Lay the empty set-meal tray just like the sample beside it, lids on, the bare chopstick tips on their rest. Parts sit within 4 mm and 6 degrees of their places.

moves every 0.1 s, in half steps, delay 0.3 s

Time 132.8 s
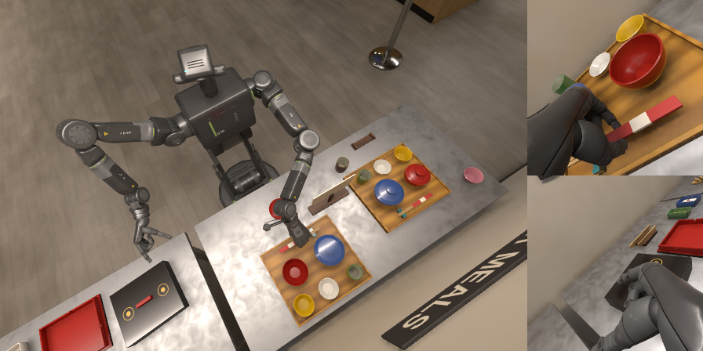C565 R374742282569550449440500420067t515491624i515602625m506544574r490540566l478540559e335654362 L512791293508600502450502587006t515468624i516440625m507455564r490459558l478459552e524735388

hold
hold
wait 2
L504496506
hold
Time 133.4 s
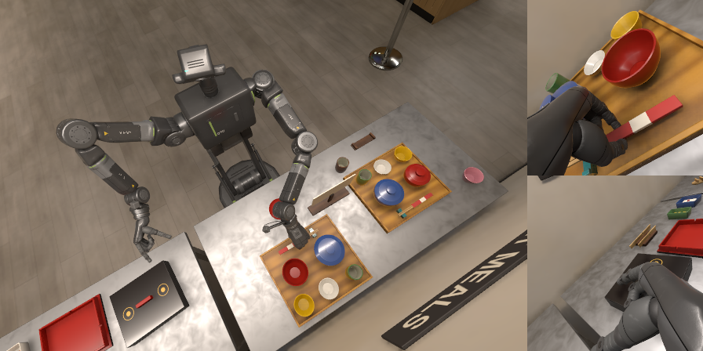C565 R374742283569550449440500420067t515491624i515602625m506544574r490540566l478540559e335654362 L512792293508600501450503587006t515468624i516440625m507455564r490459558l478459552e524735388

hold
hold
L498502504500498500500
L498506504500494502500
L498510504
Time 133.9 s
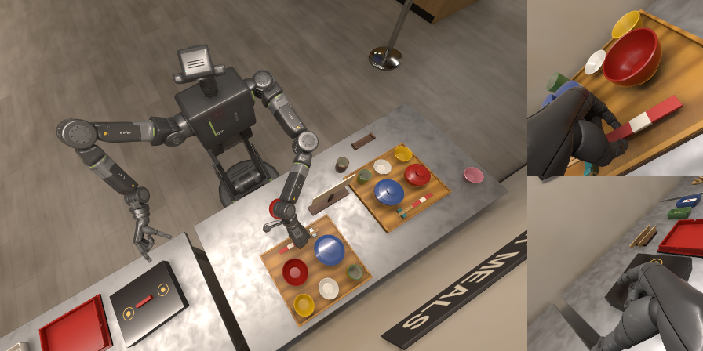C565 R374742283569550449440500420067t515491624i515602625m506544574r490540566l478540559e335654362 L513792293508600501450503587006t515468624i516440625m507455564r490459558l478459552e525735389

L500512502
L500514502
L500512502
L500506502
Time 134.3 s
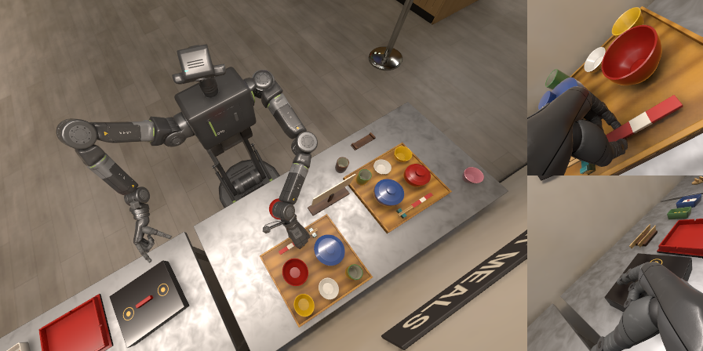C565 R374742283569550449440500420067t515491624i515602625m506544574r490540566l478540559e335654362 L512794294507600502448502585006t515468624i516440625m507455564r490459558l478459552e524736388

hold
hold
Lt501496499i501503499
Lt500501500i500501500
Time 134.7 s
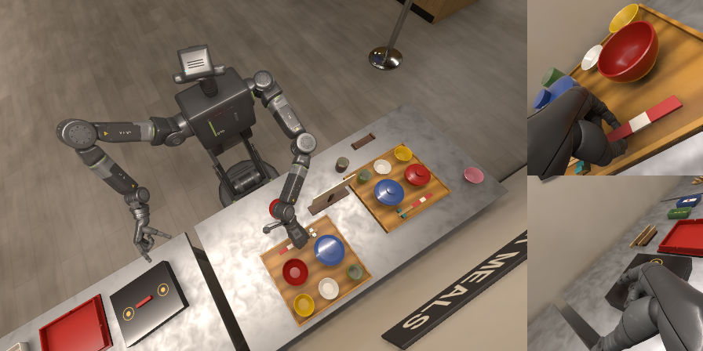C565 R374742283569550449440500420067t515491624i515602625m506544574r490540566l478540559e335654362 L512796294507600502448502585006t514468624i516440625m507455564r490459558l478459552e523737388

Li500499500
Lt500502500i500499500
Lt500502500i500498500
Lt500503500i499497500
Lt500504500i499494500m500500502r500500502l500501502
Lr500502503l501502503
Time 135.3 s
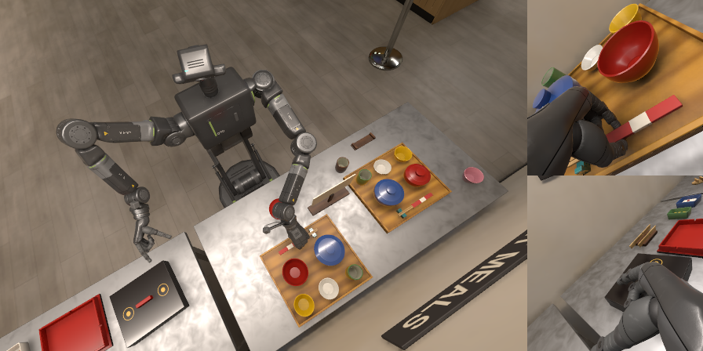C565 R374742283569550449440500420067t515491624i515602625m506544574r490540566l478540559e335654362 L512796294507600502448502585009t514471625i516438626m507455564r490459558l478459552e523737388

Lm500502505r500501506l501503503
Lt501501500m500501504l501502503
Ll500500502
Lm500500502r500500502
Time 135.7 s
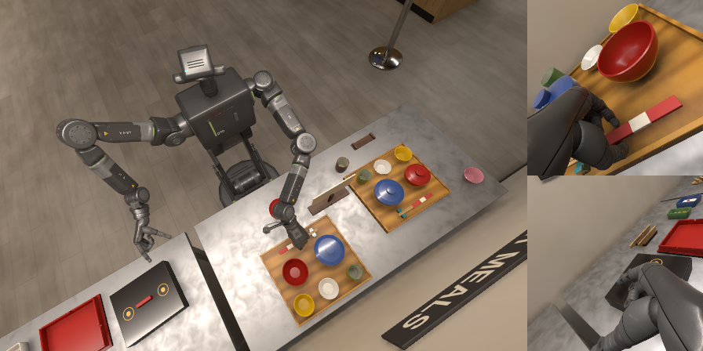C565 R374742283569550449440500420067t515491624i515602625m506544574r490540566l478540559e335654362 L512796294507600502448502585015t514474625i515432626m507456567r490460561l479461555e523737388

L502492502m500500502r500500502l500500501
L502480502m500500502l500500502
L502470502m500500502e508482498
L500468502m499500502e508480496
L502476502m499500502
